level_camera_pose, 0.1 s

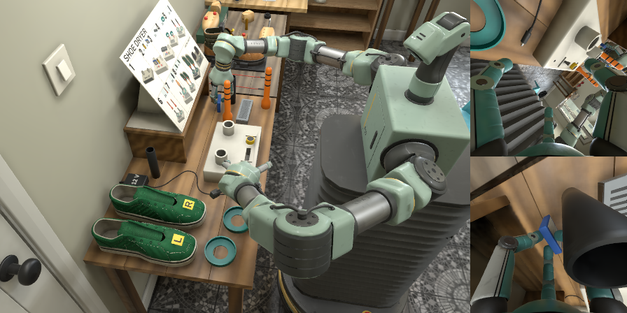R -62 901 1164, -14 99 1, 50 8 -87, 21, tips 0 -18 147, 16 9 147, -17 9 147. L 43 823 689, 13 71 69, -84 -29 45, 124, tips 0 70 147, 61 -35 147, -61 -35 147. Base. Camera 951, 1 73 68, 100 -1 0
R484725541486599501550508413021t500500500i500500500m500500500 L511706422513571569416471545124t500500500i500500500m500500500 B500500500

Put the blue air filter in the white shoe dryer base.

R484725541486599501550508413000t500516492i479488487m520489488 L511706422513571569416471545125i500500499m500500499
